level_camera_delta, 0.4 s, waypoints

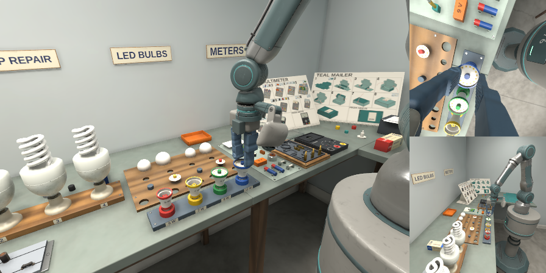R 112 293 522, 1 100 0, 49 0 -87, 34. Base. Camera 385, -2 37 93, 100 6 0

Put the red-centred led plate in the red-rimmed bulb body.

R450512604498500499494 B500500500
